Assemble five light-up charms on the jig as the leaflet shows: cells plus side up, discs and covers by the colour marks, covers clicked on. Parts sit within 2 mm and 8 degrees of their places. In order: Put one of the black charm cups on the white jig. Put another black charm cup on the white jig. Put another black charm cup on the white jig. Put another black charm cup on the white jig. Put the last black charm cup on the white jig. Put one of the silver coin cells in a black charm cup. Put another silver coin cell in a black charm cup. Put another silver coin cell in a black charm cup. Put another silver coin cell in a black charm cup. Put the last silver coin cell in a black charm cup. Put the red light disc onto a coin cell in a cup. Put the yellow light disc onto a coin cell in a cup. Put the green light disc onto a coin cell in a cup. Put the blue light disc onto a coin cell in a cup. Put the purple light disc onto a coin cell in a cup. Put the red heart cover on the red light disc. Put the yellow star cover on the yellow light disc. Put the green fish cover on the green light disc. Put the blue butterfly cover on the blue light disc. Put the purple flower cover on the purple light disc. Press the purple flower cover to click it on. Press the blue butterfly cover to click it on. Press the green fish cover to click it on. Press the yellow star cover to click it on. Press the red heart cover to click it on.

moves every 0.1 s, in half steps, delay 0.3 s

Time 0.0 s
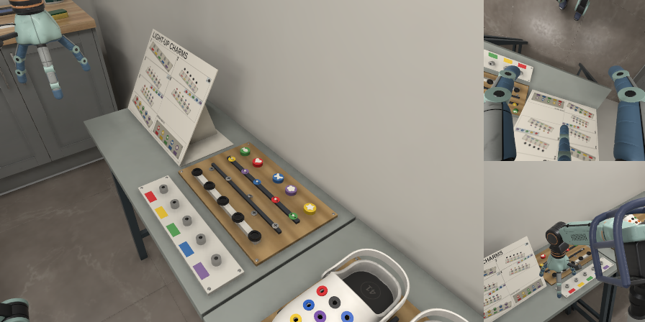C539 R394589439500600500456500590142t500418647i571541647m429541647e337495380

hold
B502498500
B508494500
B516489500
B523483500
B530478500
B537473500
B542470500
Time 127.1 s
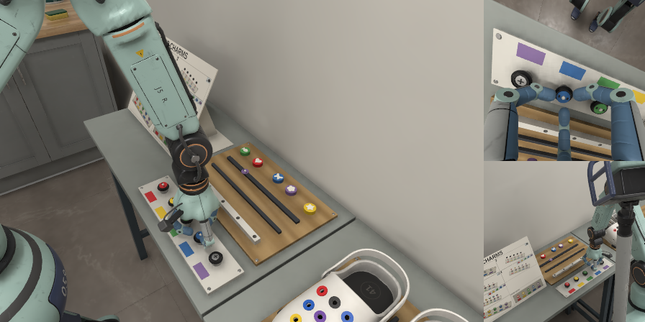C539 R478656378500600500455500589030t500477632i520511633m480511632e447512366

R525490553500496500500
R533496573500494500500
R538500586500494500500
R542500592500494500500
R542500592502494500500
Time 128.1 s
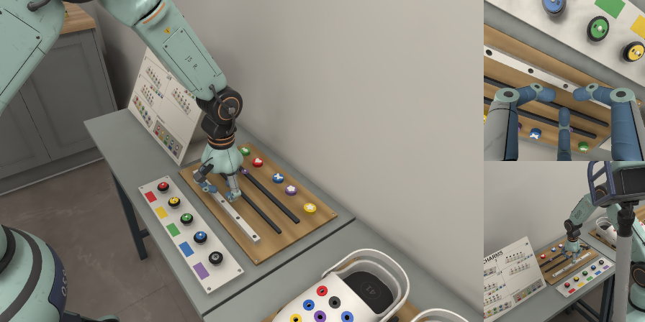C539 R492651410500600500448500586030t500477632i520511633m480511632e448519379

R533500573502494498500
R523500552
R514500527
R505500513
R502500504
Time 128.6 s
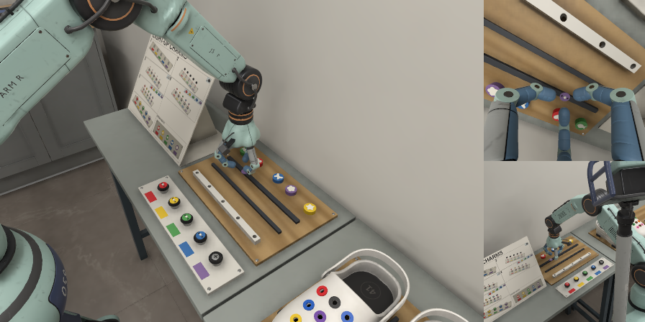C539 R503651434500600500443500582030t500477632i520511633m480511632e451533391

R500500500
hold
hold
R500504500
R500510500
R500520500
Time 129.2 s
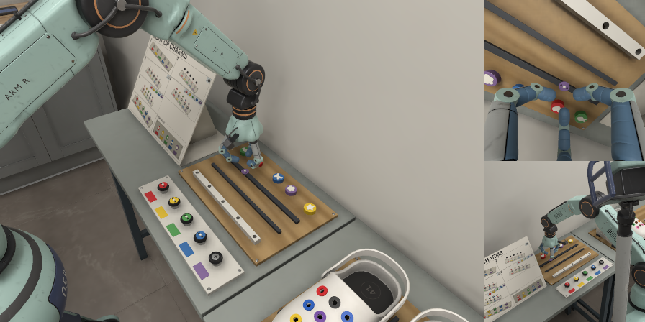C539 R504651437501600500443500582030t500477632i520511633m480511632e452534392

R500532498
R500536498
R500536500
R500526500
R500514500
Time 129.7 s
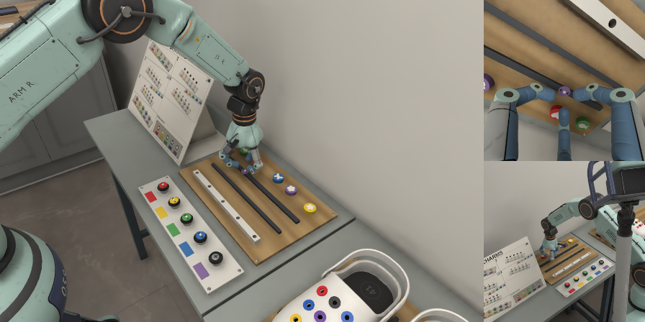C539 R504656437501600500443500582030t500477632i520511633m480511632e453537392

R500506500
Rt500499501
hold
Rt500499502
Rt500501502i498499500m502499500
Rt500504501i496498500m504498500
Ri496498500m504498500
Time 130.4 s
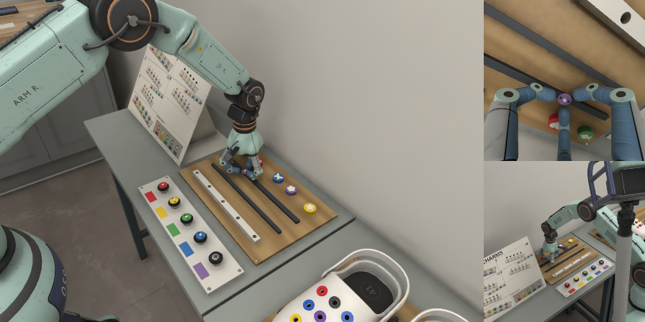C539 R504661437501600500443500582029t500478632i520511633m480511632e454540394

Rt500503501i496497500m504498500
Rt500503501i496497500m504498500
Ri496497500m504498500
Rt500503501i495498500m504498500
Rt500499501i499500500m501500500
Rt500501499i497499498m503498498
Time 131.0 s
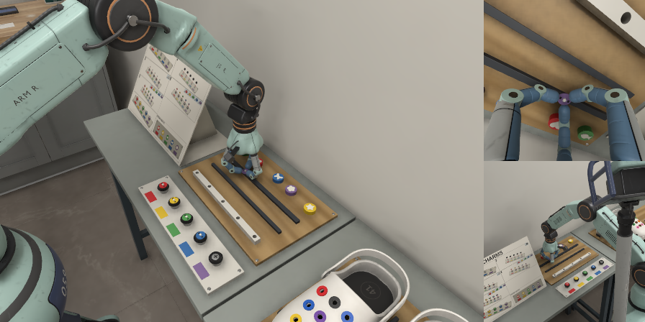C539 R504661437501600500443500582017t500483632i514508633m486508633e454540394

Rt500502498i495498496m505497496
hold
R498502500m504498498
R500498500
R500486500
R500470500
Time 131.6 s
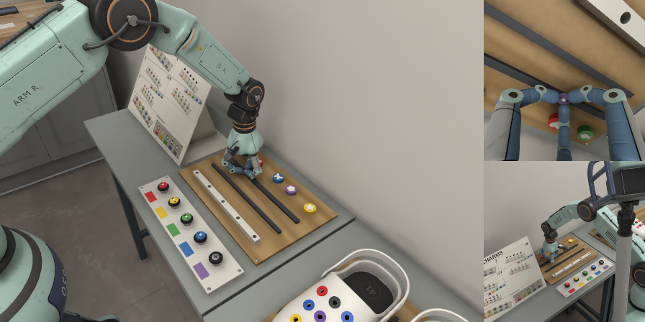C539 R504661437501600500443500582015t500483632i513507632m487507632e454540394

R499460494i496498498
R497460488
R493470465
R488482437500500502500
R484492412
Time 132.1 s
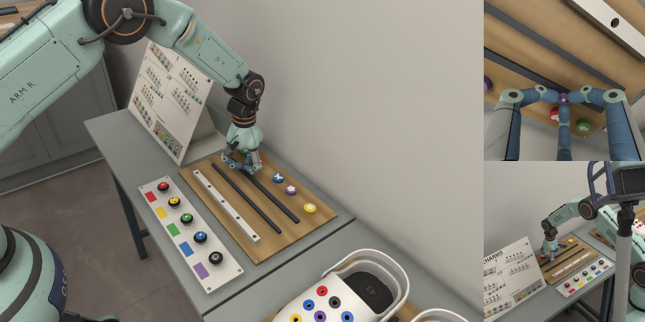C539 R503654436501600500443500582015t500483632i513507632m487508633e452534391

R481498398
R480500390500498500500
R480500388
R480500390
R478500387
